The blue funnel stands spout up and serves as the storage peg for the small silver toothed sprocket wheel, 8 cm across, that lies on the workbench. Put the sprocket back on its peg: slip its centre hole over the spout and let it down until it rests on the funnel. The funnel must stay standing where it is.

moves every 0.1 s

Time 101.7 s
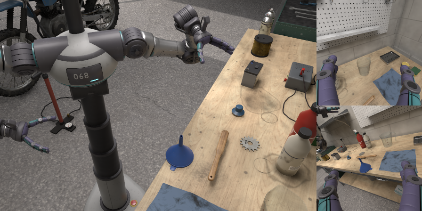C542 R423635364597521507501529404083t500450596i508549597m492549597e344597391 L540597404545527415411508455083t500550596i508451597m492451597e532632469

hold
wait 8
L501501500
L505505501501499501500t500496500i500504500m500504500
L510511503502497502500t500495500i500505500m500505500
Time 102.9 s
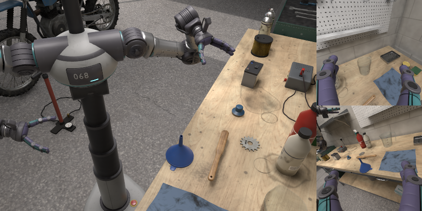C542 R423636364597521507501529404083t500450596i508549597m492549597e344597391 L542599404546528416412507454083t500548596i508453597m492453597e532632469

L519521506503495503500t500495500i500505500m500505500
L526531509505493505500t500496501i500502501m500502501
L529538510505492506500t500483502i500513502m500513502
L528541511506491506500t500499500i500501500m500501500
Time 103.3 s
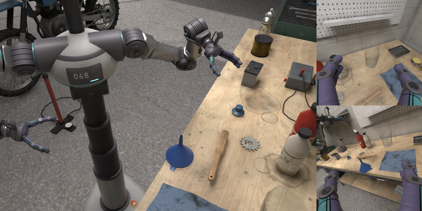C542 R423636364597521507501529404083t500450596i508549597m492549597e344597391 L553613408552537423416504445066t500538598i508461598m492461598e527641471

L526542512506491506500t500489501i500509501m500509501
L524543512506491506500t500507498i500495498m500495498
L523544512506491506500
L523543513506491506500
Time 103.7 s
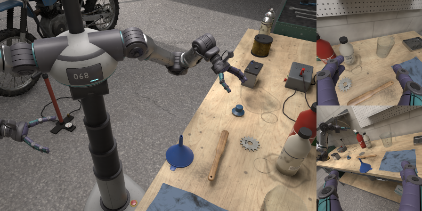C542 R423636364597521507501529404083t500450596i508549597m492549597e344597391 L564632413558549435424502435071t500541597i508459597m492459597e520650475

L524543512506491506500
L525542511506491506500i500499500m500499500
L526542511506491506500e496503502
L527542510506491506500e499501500
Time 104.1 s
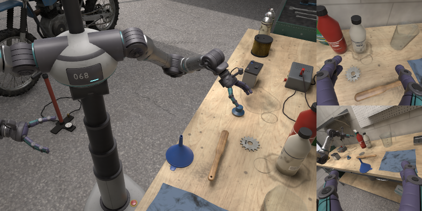C542 R423636364597521507501529404083t500450596i508549597m492549597e344597391 L575651418561560448434502425075t500543596i508457597m492457597e516653476

L527542510506491506500e501501496
L526542510506491506500e503501493
L526543509506491506500
L526542508506491505500
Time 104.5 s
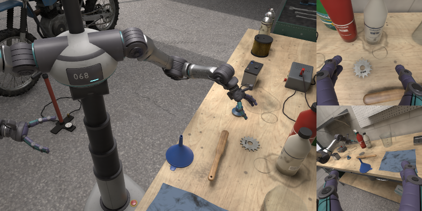C542 R423636364597521507501529404083t500450596i508549597m492549597e344597391 L587670422561570462444504417075t500543596i508457597m492457597e518654473

L523539507505492505500
L519533505505493505500e505503478
L513524502504495503500e502505479
L506515500502497502500e501503485
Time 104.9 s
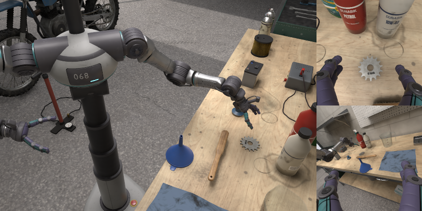C542 R423636364597521507501529404083t500450596i508549597m492549597e344597391 L594683424560575472451506413075t500543596i508457597m492457597e520655464

L502507500
hold
L500500500
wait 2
R500504500e500505500 L500504500e500505500
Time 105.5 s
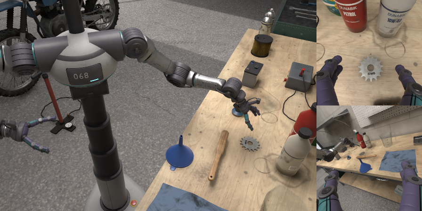C542 R423636364597521507501529404083t500450596i508549597m492549597e344597390 L594684424560575472452506413075t500543596i508457597m492457597e520655463

R500512500e500512500 L500512500e500513500
R500519500e500519500 L500519500e500519500
R500524500e500523499 L500524500e499522499
R500525500e500524499 L500525500e499522499
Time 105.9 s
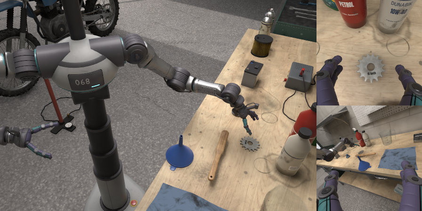C542 R423644364597521507501529404083t500450596i508549597m492549597e344605390 L594692424560575472452506413075t500543596i508457597m492457597e520662462

R500523500e500522499 L500523500e500521499
R500520500e500520500 L500519500e500520500
R500519500e500519500 L500519500e500520500
R500516501e500518502 L500516501e501519501
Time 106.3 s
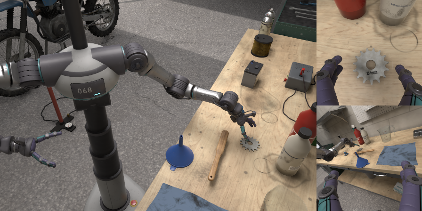C542 R423653364597521507501529404083t500450596i508549597m492549597e344614390 L594702424560575472452506413075t500543596i508457597m492457597e520671462

R500509501e499512503 L500509500e501515502
L500502500
R500500500
hold
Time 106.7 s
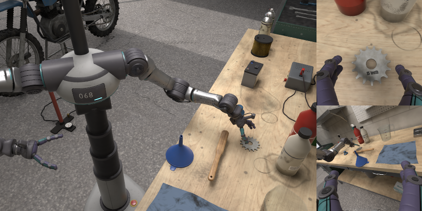C542 R423655364597521507501529404083t500450596i508549597m492549597e344617391 L594704424560575472452506413075t500543596i508457597m492457597e520675463

hold
L500501500
L503505498e500502492
L505510496500499500500e499503484
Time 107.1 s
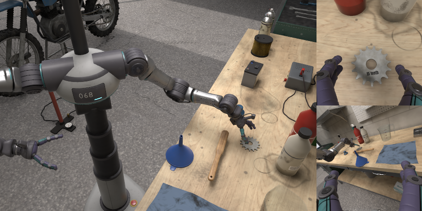C542 R423655364597521507501529404083t500450596i508549597m492549597e344617391 L595705424560575472452506413075t500543596i508457597m492457597e520675461

L505516495e499504482
L505519496500499500500e499503482
L503516498e499502486
L501512499e498502491
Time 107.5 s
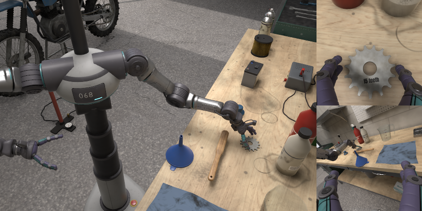C542 R423655364597521507501529404083t500450596i508549597m492549597e344617390 L597712422560575473453506412075t500543596i508457597m492457597e520676454

L500509500e499502493
L500505500e499501495
hold
L500501500
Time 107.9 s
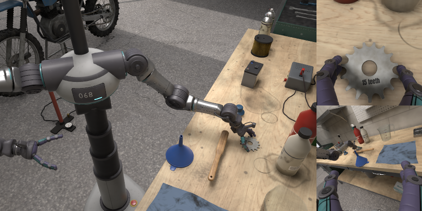C542 R423656364597521507501529404083t500450596i508549597m492549597e344617390 L597715422560575473453506412077t500545595i508457597m492456597e519677452

L500501500
Lt500498501i500503498
Li500505496
Li500505495
Li500503497
Lt500483502i500508503m500512502
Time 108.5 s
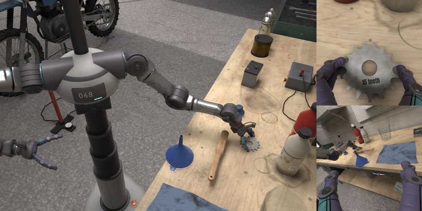C542 R423656364597521507501529404083t500450596i508549597m492549597e344617390 L597715422560575473453506412074t500545596i508463593m492456597e519677452

Lt500468499i500518503m500524501
Lt500458494i500525500m500532499
Lt500461494i500522498m500533499
L501502501i500513496m500538498
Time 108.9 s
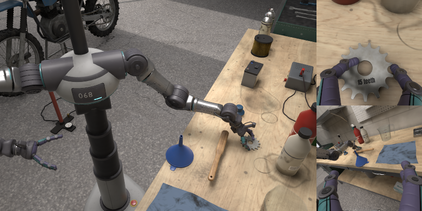C542 R422656364598521507501529404083t500450596i508549597m492549597e344617390 L597714422560575473453506412048t500530597i508484595m492456596e519677452

L501505501t500473492i500504497m500534499
L501506501t500479489i500501487m500532489e500501494
L502506500t500487484i500495490m500527488e499501492
L502507500t500491486i500491494m500524490e500500493
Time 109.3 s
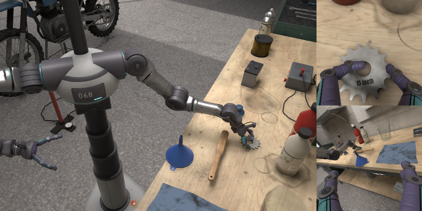C542 R422656364597521507501529404083t500450596i508549597m492549597e344617390 L597714422560575473453506412046t500529593i508489584m492455592e519677450

L501505500t500493490i500488500m500522494e500499494
L500504499t500493495i500490502m500517496
Lt500494496i500493501m500515496
L500504500t500494496i500495501m500514496
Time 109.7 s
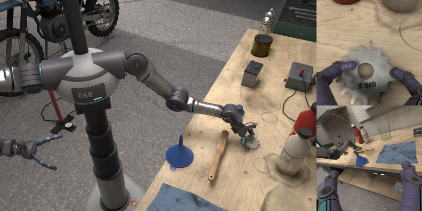C542 R422656364598521507501529404083t500450596i508549597m492549597e344617390 L598715422560575474453507412057t500536588i508478585m492458591e519677449

Lm500513496
Lt500492498i500497500m500512496
Lt500493498
Lm500511496
L499502499i500499500
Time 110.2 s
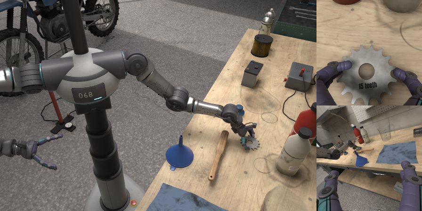C542 R422656365598521507501529404083t500450596i508549597m492549597e344617390 L598715422561575474453507412060t500537587i508474585m492459591e519677449

L499499499
L500495499e498501496
L500491500t500493498e498501495
L500487500e498501496
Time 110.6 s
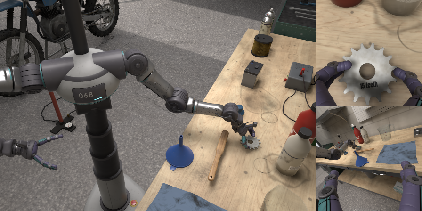C542 R423655364597521507501529404083t500450596i508549597m492549597e344617390 L598713421560576473453506412060t500538588i508473585m492460591e518677448

L500485500i500499500e498501494
L500485501e499501494
L500485501
L499489500
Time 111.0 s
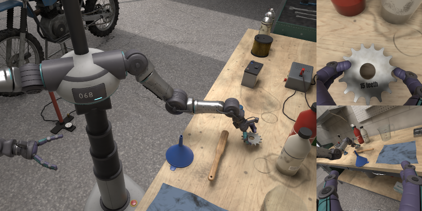C542 R423656364597521507501529404083t500450596i508549597m492549597e344617390 L598707422560575473453506412060t500538588i508473585m492460591e518678446

hold
L500498500
hold
hold
L498496500500502500500
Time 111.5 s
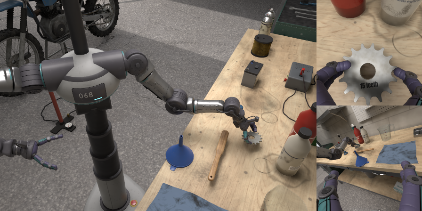C542 R423656364597521507501529404083t500450596i508549597m492549597e344617390 L598706422560576473453506412061t500538588i508473585m492460591e518677446

L495491499501504500500
L490483498501508501500
L485477498501512501500
L479473496501515500500
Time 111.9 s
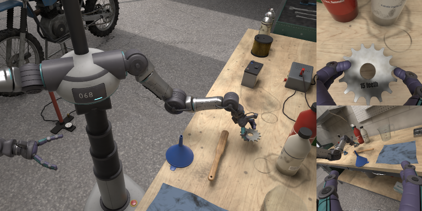C542 R423656364597521507501529404083t500450596i508549597m492549597e344617390 L594699421556576467443507418061t500538588i508473585m492460591e517679448

L474472495501517500500
L470474494501518501500
L468477494502518501500
L466480493502518501500
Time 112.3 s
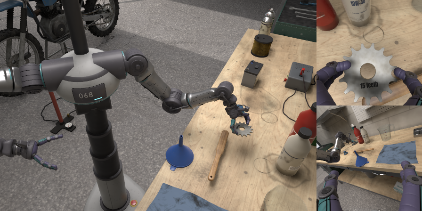C542 R423656364597521507501529404083t500450596i508549597m492549597e344617390 L581688418545577456424508436061t500538588i508473585m492460591e514681451

L464482492501518501500e495504509
L463485492501518501500
L463487493501518501500
L463489492501518501500
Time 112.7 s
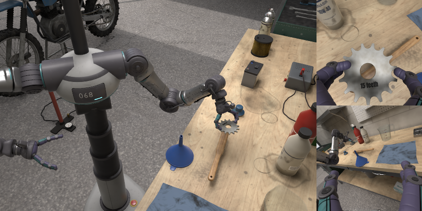C542 R423656364597521507501529404083t500450596i508549597m492549597e344617390 L565682415531579447409508459061t500538588i508473585m492460591e512683454

L462492491501518500500e496502513
L461494491502518500500e498499522
L461495492502518501500e500497522
L461497492501518501500e501496521
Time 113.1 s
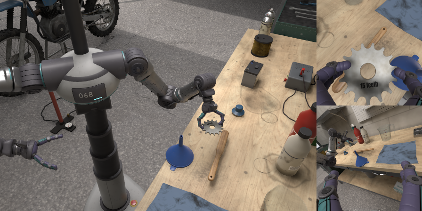C542 R423655364597521507501529404083t500450596i508549597m492549597e344617390 L548679411516580443402509485061t500538588i508473585m492460591e510683461

L461498491501518501500e502495520
L461500491501518501500e504492519
L462501491501518501500e505490518
L465502492501516501500e507488516
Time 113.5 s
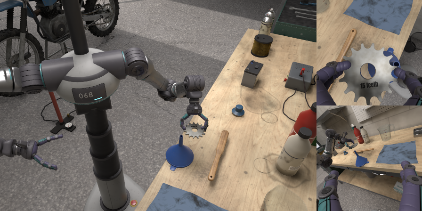C542 R423656364597521507501529404083t500450596i508549597m492549597e344617390 L530679407499582442401508512061t500538588i508473585m492460591e512680469

L470502494501514501500e509488513
L479502496501510501500e506492507
L488501497500506501500e503497502
L494500498
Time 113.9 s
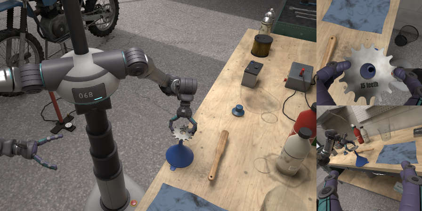C542 R423656364597521507501529404083t500450596i508549597m492549597e344617391 L521680405489582444404507528061t500538588i508473585m492460591e514677473

hold
hold
hold
L500503501
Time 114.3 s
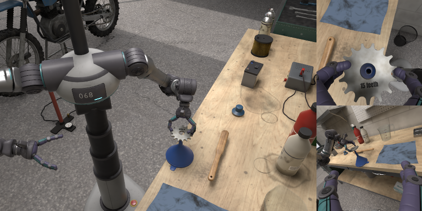C542 R423656364597521507501529404083t500450596i508549597m492549597e344617391 L520680405489582444404506528061t500538588i508473585m492460591e514677473

L500506502
L500508502
L500510501
L500513500
